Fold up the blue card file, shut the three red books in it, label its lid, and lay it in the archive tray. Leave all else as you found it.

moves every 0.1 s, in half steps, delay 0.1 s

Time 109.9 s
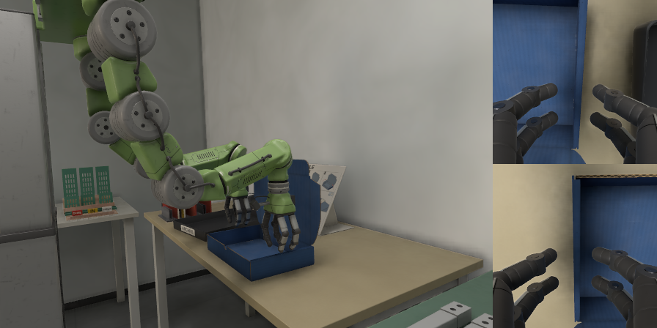C504 R522574480500600501452499588035t518475646i518526646m482526646r482474646e460524435 L489574552500600499452501588035t518525646i518475646m482474646r482525647e419515519

R501502499503500500500t500504500i500496500m500496500r500505500 L493502502t500496500i500505500m500504500r500495500
R501502501504500501500t500504500i500496500m500496500r500505500 L493502502497500500500t500496500i500505500m500504500r500495500
R500502500t500504500i500496500m500496500r500505500 L493502502496500499500t500496500i500505500m500504500r500495500
R501502499503500503500t500504500i500496500m500496500r500505500 L494502503t500496500i500505500m500504500r500495500
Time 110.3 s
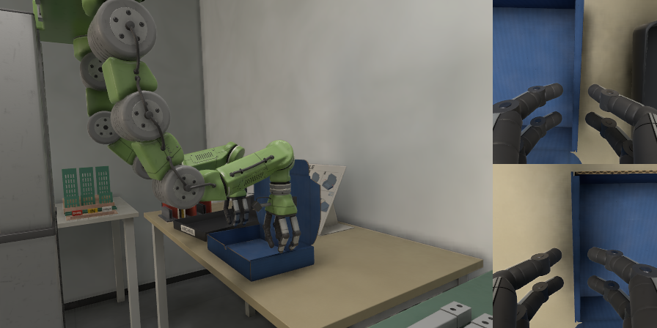C504 R523575480499600503452497588026t518479646i518521646m482522646r482480646e461524435 L488575552501600497452504588025t518521646i518480646m482478646r482519647e418516519

R501502499t500504500i500496500m500496500r500505500 L493502502499500499500t500496500i500505500m500504500r500495500
R503502500501502501500t500504500i500496500m500496500r500505500 L494502500499502499500t500496500i500505500m500504500r500495500
R501502501504502501500t500504500i500496500m500496500r500505500 L494504500497502497500t500496500i500505500m500504500r500495500
R501502501t500504500i500496500m500496500r500505500 L493504502t500496500i500505500m500504500r500495500
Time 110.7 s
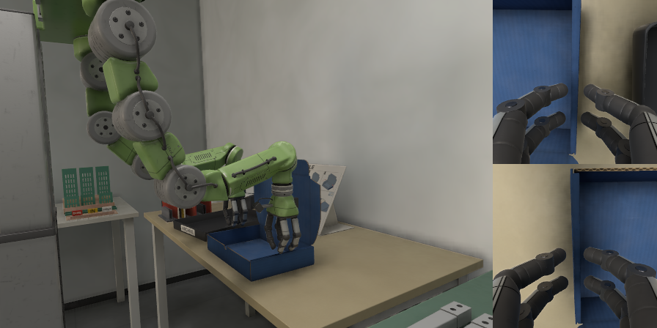C504 R524576481497600505453494588017t518484646i518517646m482517646r482485646e462523435 L487576552503600495453506588014t518516646i518486646m482483646r482514647e417516520

R501502499504500501500t500504500i500496500m500496500r500505500 L493502502496500499500t500496500i500505500m500504500r500495500
R501502499t500504500i500496500m500496500r500505500 L493502502t500496500i500505500m500504500r500495500
R500502500501502501500t500504500i500496500m500496500r500505500 L493502502499500499500t500496501i500505500m500504501r500495500
R500504500t500504500i500496500m500496500r500505500 L494504500t500496501i500505500m500504501r500495500
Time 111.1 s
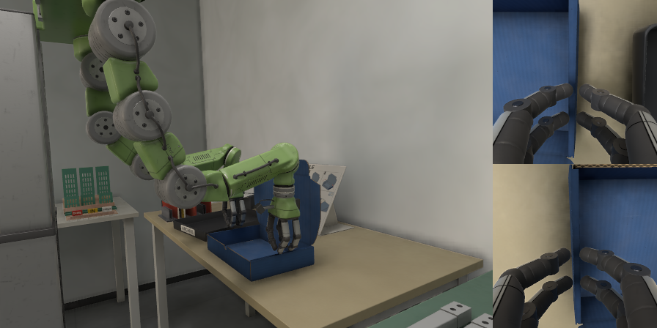C504 R524577481496600507453492588007t518489646i518512646m482513646r482491647e462523435 L486577553504600493453508588004t518511646i518491647m482487646r482508647e416517520

R500506500t500504500i500496500m500496500r500505500 L499506499t500496500i500505500m500504500r500496500
R499510499t500504500i500496500m500496500 L500508500t500494500m500506500
R499510499t500504500i500496500m500496500 L500510500m500506500
R499510499i500496500m500496500 L499512499m500506500
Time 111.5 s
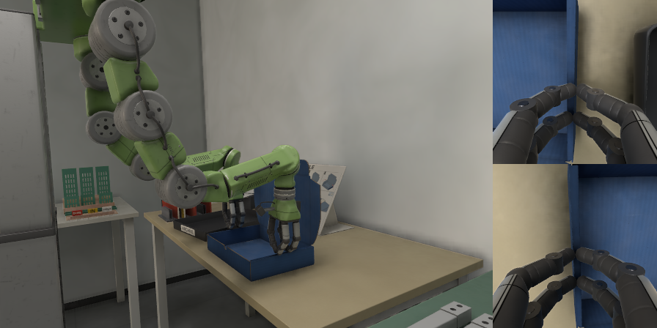C504 R524579481496600507454491588000t518494646i518508646m482509646r482495647e462523435 L486578553504600493453508588000t518507648i518494647m482492647r482506647e416517520

R499512499t500502500i500496500m500495500 L497516497t500495497i500507497m500506497r500493497
R497518500t500503498i500495498m500495498r500506497 L497522497t500495498i500505498m500504498r500494498
R497522500t500503498 L497526497499500501500i500505498m500504498r500494497
R499524499 L497528497t500495497i500506498m500505498r500493497
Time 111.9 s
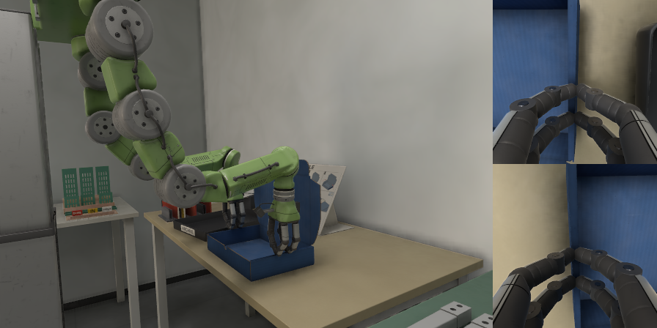C504 R524579481497600508454491588000t518494646i518507646m482507646r482494647e463523435 L486579553505600493453509588000t518507648i518496645m482494646r482506647e417517520

R497526500t500506497i500491496m500492496r500511495 L497530497t500495497i500505499r500493497
R497528503t500507497i500490496m500490496r500512495 L499532496m500504499r500493497
R497528503t500508496i500488495m500489495r500514494 L499532496i500503500m500503500r500493497
R496528501i500487495m500487495r500515494 Lt500495498m500502500r500493497
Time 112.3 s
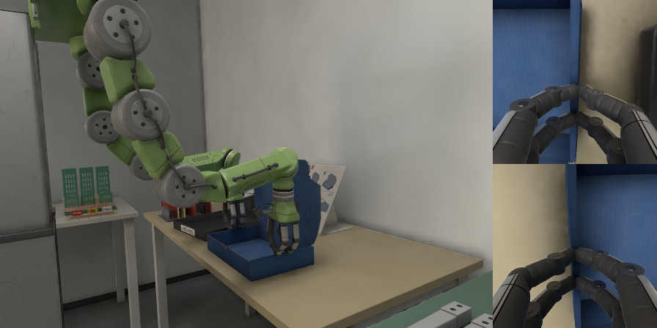C504 R524579482497600508454491588000t518496645i518507645m482508645r482494646e463523435 L487579552505600493453509588000t518508647i518497644m482496644r482507647e417517520

R497528503499498504500t500509496i500486494m500486494r500516493 Lr500493497
Rt500509496i500485494m500485493r500518492 Li500502501m500501500
Rt500510495i500483493m500484492r500519491 Lt500495498i500501501r500493497
Lt500496498r500494497
R499520499t500501498i500492496m500493496r500509495 L496522501t500501498i500495502m500495501r500500498
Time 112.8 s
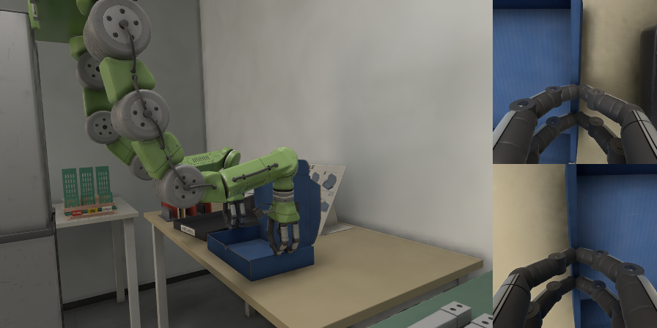C504 R524579482497600509454491588000t518496645i518507645m482507645r482494646e463523435 L487579552505600493453509588000t518509647i518497644m482496644r482507647e417517520

R500510497t500485501i500510501m500510500r500490500 L494512503t500510499i500485503m500487502r500510499
R500504497t500475501i500522501m500522501r500476500 L494504503t500516500i500478503m500481503r500516500
R500494497t500477502i500526502m500525502r500473501 L494498500i500478503m500481503
R499486496t500485500i500519501r500479501 L494492497t500507500i500480503m500483503
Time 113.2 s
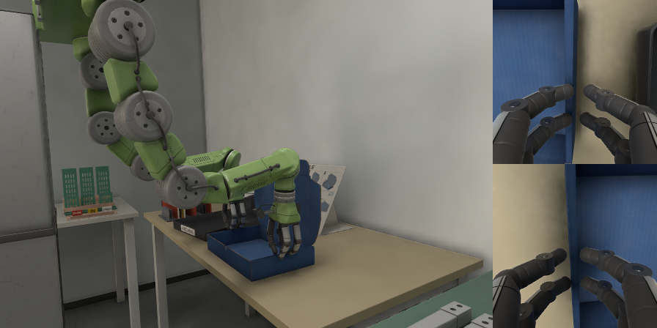C504 R524580482495600508453491588033t518475646i518523646m482524646r482477646e463524435 L487579553504600492453509588024t518523647i518483645m482483645r482520647e416517520

R496480496499498499500t500494500i500508500m500508500r500491500 L493484496501504501500i500487502m500488502
R496460493494484494500m500502500r500498500 L490462499507526501500t500499500i500497501m500496501
R498440487489468492500 L486442500510550501500i500503500m500502500
R498444467490466493500 L473436505510558504500i500505500m500505500r500499500
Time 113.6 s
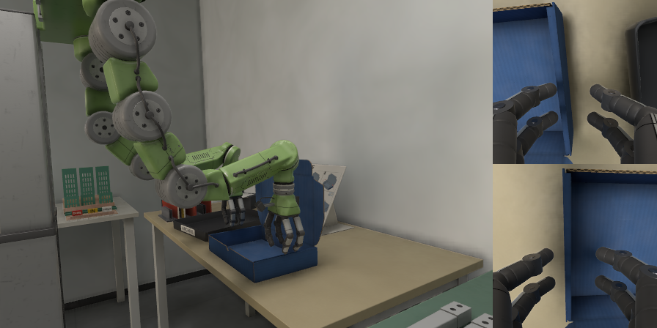C504 R524571480498600503443497582046t518469646i518531646m482531646r482468646e462523435 L485571553502600496471505596035t518523647i518473647m482473647r482523647e415516519

R498458448494472497500 L459440513510556504500t500499500
R499468435496478499500 L430458529506540503500i500503500
R498472431497482500500 L402476544501524501500t500499500
R496474429499482501500 L386486551501516501500m500501500
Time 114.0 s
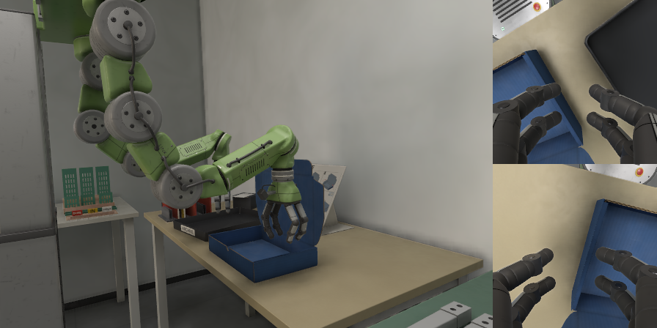C504 R524563467500600500429500570046t518469646i518531646m482531646r482468646e459523431 L470562559501600500501500600030t518523647i518477647m482477647r482522647e407514517

R496474432500482500500 L386488554501516501500
R496474432500482500500 L388490555500516503500
R498476431499482501500 L388490558500514503500
R499476429497482500500 L389490562500514503500
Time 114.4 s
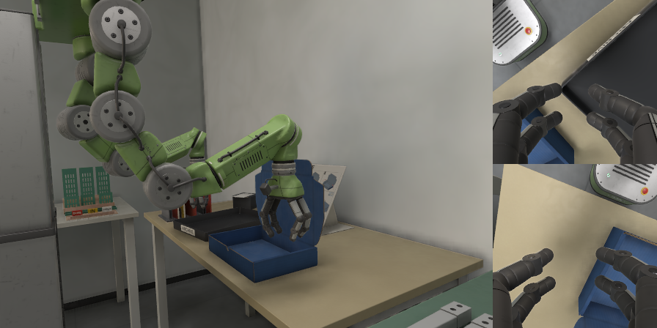C504 R524558452500600501420499560046t518469646i518531646m482531646r482468646e456521426 L446559571501600500513500599029t518522647i518478647m482478647r482522647e397512514

R498476431497480500500 L391488564501514501500
R498474431500480500500 L392488562501514501500
R498474431500482500500 L390490561500516503500
R498474431497482500500 L389490557500516503500
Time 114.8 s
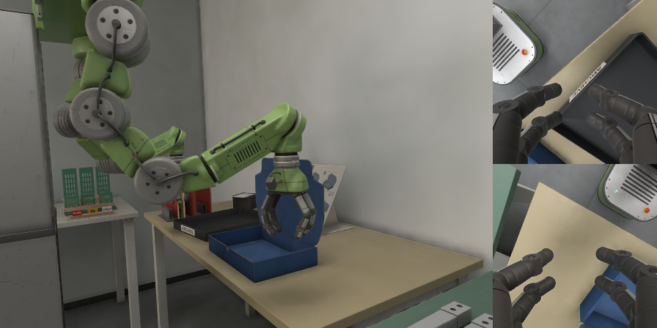C504 R523552437500600501412499548046t518469646i518531646m482531646r482468646e453517422 L423557585501600500525500597029t518522647i518478647m482478647r482522647e394509515

R496474432497482500500 L389488551501514501500
R496476432500482500500 L390488547501514501500
R496478435500482500500 L390488544501514501500
R498484459 L390488541501514501500
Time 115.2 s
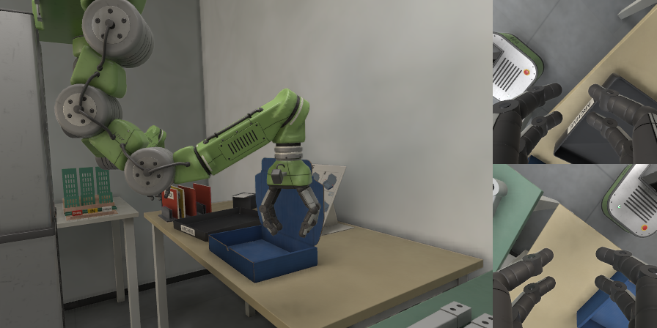C504 R523547422500600501407499536046t518469646i518531646m482531646r482468646e451512420 L400554595501600500535500594029t518522647i518478647m482478647r482522647e392506520

L390488541501514501500e482476536
R499500499 L389488542500514503500
L390488544500514503500
L392490542501514501500
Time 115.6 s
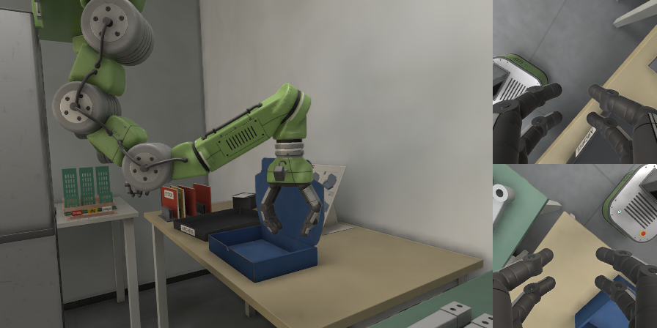C504 R523546421499600500406499535046t518469646i518531646m482531646r482468646e451511420 L377552604501600499545500589029t518522647i518478647m482478647r482522647e387501530

L390488541501514501500
L389486540501514501500
L396488538501512501500
L435492523501508501500
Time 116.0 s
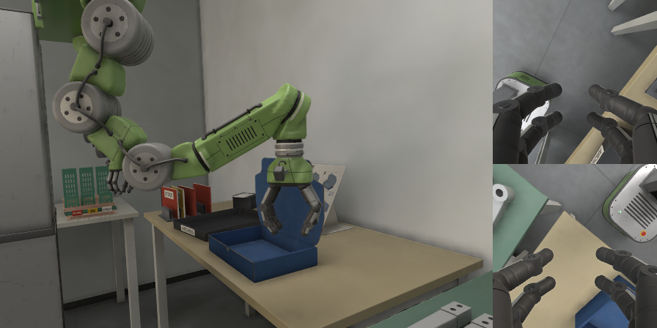C504 R523546421500600500406499535046t518469646i518531646m482531646r482468646e451511420 L354549613501600499554500584029t518522647i518478647m482478647r482522647e378496541

L477496506
R501500496500498500500
hold
R500500497500500500500
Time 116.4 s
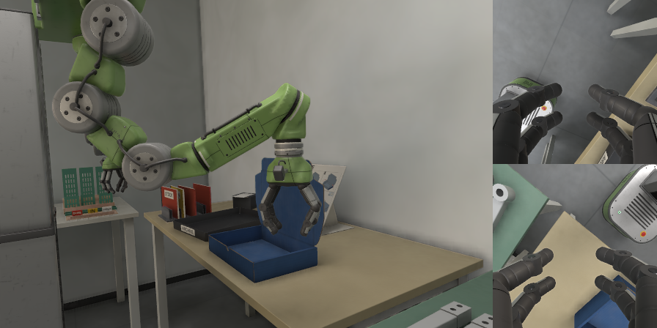C504 R523546421500600500406500534046t518469646i518531646m482531646r482468646e451511420 L351549614500600500556500583029t518522647i518478647m482478647r482522647e377496543

R499500499
hold
B500503498
L499498499 B501511490
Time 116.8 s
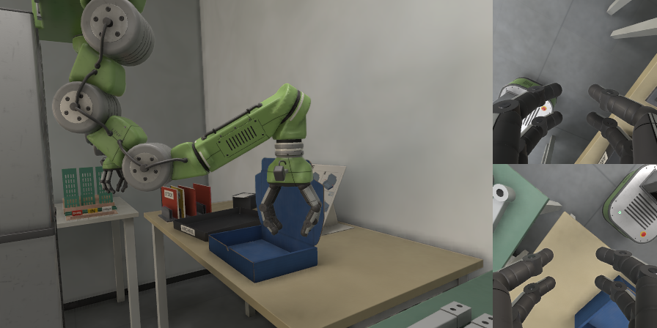C504 R523546421500600500406500534046t518469646i518531646m482531646r482468646e451511420 L351549615500600500556500583029t518522647i518478647m482478647r482522647e377496543

B503522479
B505533468
B507542460
B508549454
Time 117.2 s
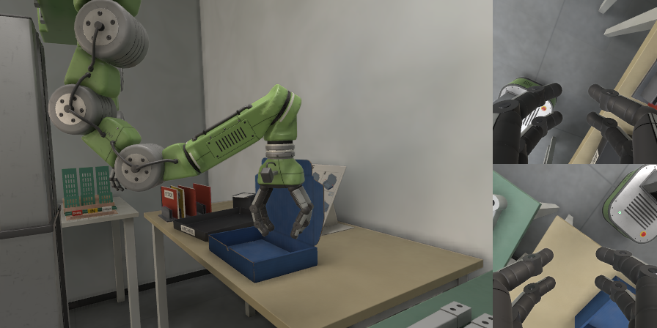C504 R515546421499600501410499543046t518469646i518531646m482531646r482468646e443511428 L361548630500600500563500578029t518522647i518478647m482478647r482522647e380496557

B509553450
B510554448
B510553449
B508549453
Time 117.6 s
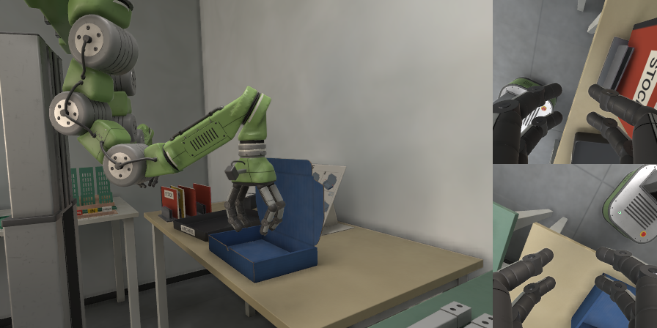C504 R501546428500600500417500556046t518469646i518531646m482531646r482468646e432511444 L381549657500600500574500567029t518522647i518478647m482478647r482522647e389496581

B507543458
B505534466
B504524477
B502513488
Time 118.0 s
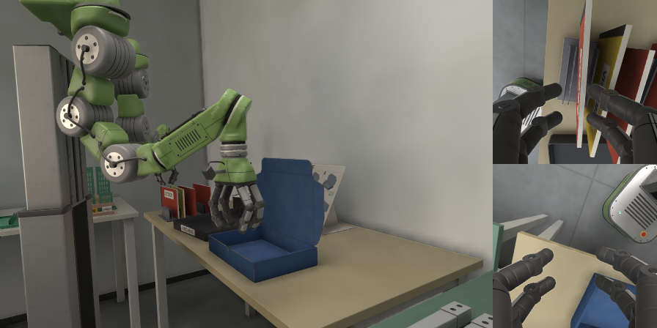C504 R493546432500600500423500564046t518469646i518531646m482531646r482468646e425511455 L398549673500600500581500559029t518522647i518478647m482478647r482522647e397496595

hold
hold
hold
hold
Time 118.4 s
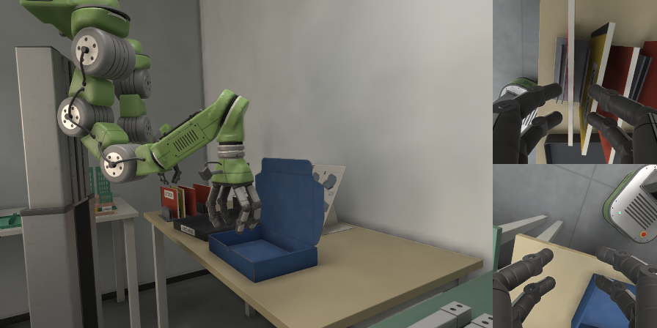C504 R492546431500600500424499565046t518469646i518531646m482531646r482468646e425511455 L399548672500600500581500559029t518522647i518478647m482478647r482522647e398496596

hold
hold
hold
hold
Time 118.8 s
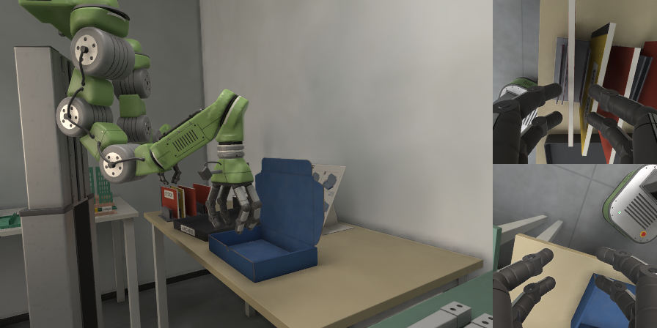C504 R492546432500600500424500565046t518469646i518531646m482531646r482468646e425511456 L399549673500600500581500559029t518522647i518478647m482478647r482522647e398496597

hold
hold
R520512525500478500500e509500503
R542526555500456500500e518500504
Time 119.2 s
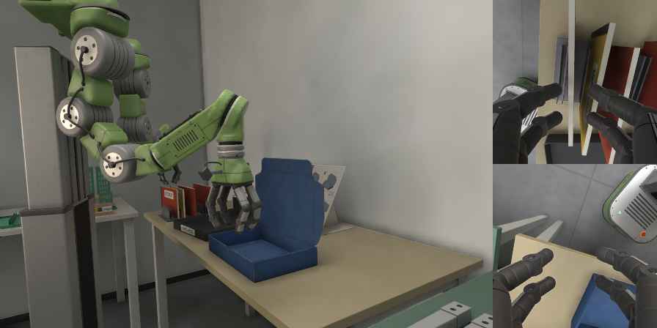C504 R494547434499600500420500560046t518469646i518531646m482531646r482468646e425511456 L399549673500600500581500559029t518522647i518478647m482478647r482522647e398496597

R550530566500450500500e524496504
R553530566501448499500e527498507
R552530564501448499500e531502508
R550532563501448499500
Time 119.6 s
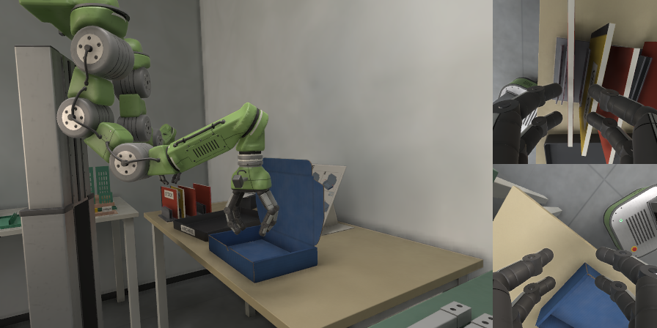C504 R505554448499600500403499525046t518469646i518531646m482531646r482468646e432510457 L399549673500600500581500559029t518522647i518478647m482478647r482522647e398496597

R552530564503448497500
R550528563503450497500
R549530564501448499500
R549530564500448497500
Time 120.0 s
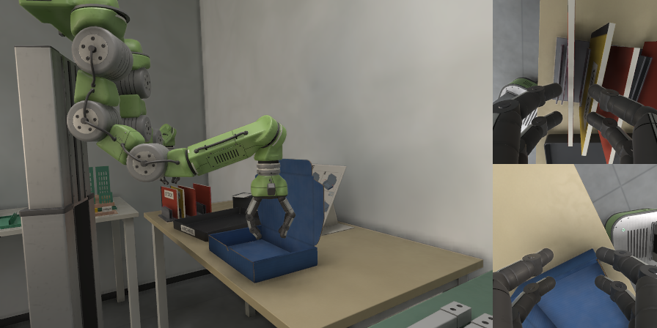C504 R517561462499600500401499487046t518469646i518531646m482531646r482468646e441511460 L399549673500600500581500559029t518522647i518478647m482478647r482522647e398496597

R550530566501448496500
R547526560503452497500
R529516536501470499500
hold
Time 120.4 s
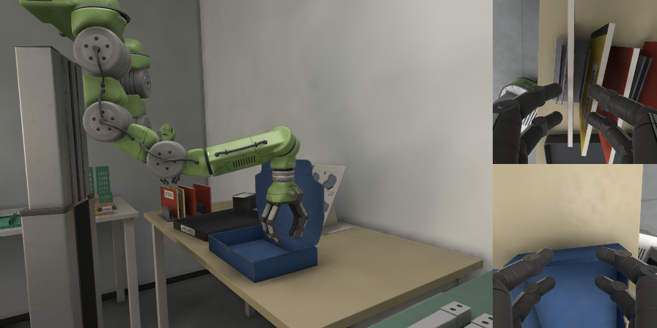C504 R526566475499600500410499456046t518469646i518531646m482531646r482468646e450509464 L399549673500600500581500559029t518522647i518478647m482478647r482522647e398496597

hold
hold
hold
hold
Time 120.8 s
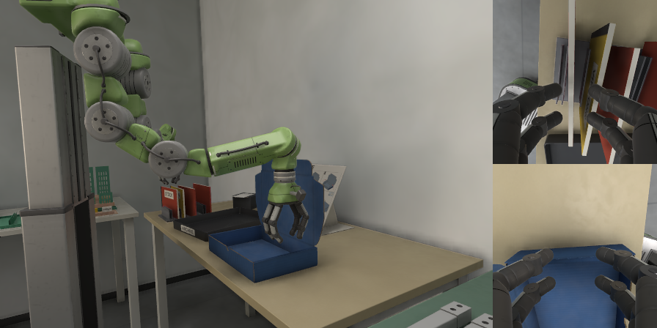C504 R526566475500600500410500456046t518469646i518531646m482531646r482468646e450510464 L398549673500600500581500559029t518522647i518478647m482478647r482522647e397496597

R500500497
R500500497
R500500497
hold
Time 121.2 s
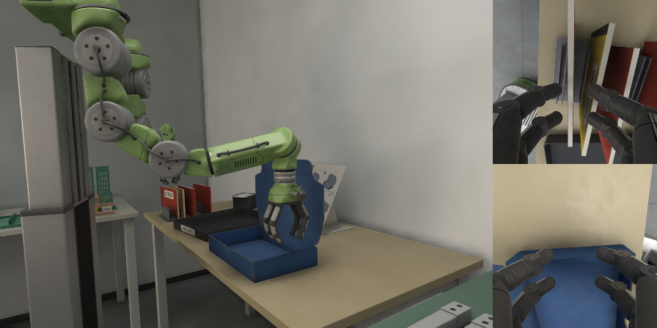C504 R526566474500600500410500456046t518469646i518531646m482531646r482468646e450510464 L399549673500600500581500559029t518522647i518478647m482478647r482522647e398496597

hold
R478502534500524500500t500502500i500498500m500498500r500502500
R458506571500548500500t500505500i500495500m500495500r500504500
R450508586500558500500r500504500
R450508586500558500500t500504500i500495500m500495500r500504500
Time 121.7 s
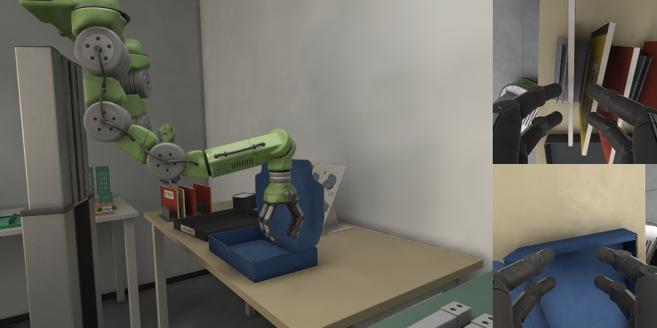C504 R521567484500600500403500477041t518472646i518529646m482529646r482471646e445512468 L399549673500600500581500559029t518522647i518478647m482478647r482522647e398496597

R452508584500558500500r500504500
R452508584503558500500t500510497i500486496m500486496r500514496
R452508584503558500500t500501500i500499500m500498500r500501500
R452508584501558501500t500499501m500502501r500499501
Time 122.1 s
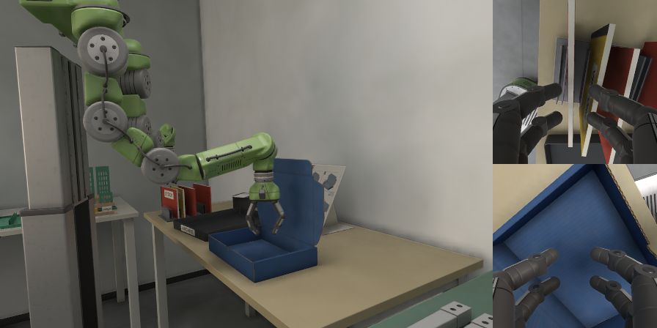C504 R510569503500600500402501521026t518479645i518520645m482520645r482479645e440515472 L399549673500600500581500559029t518522647i518478647m482478647r482522647e398496596

R452508584501560501500i500506502
R450506586503560500500
R450506586503558500500t500499500
R452508584501558501500
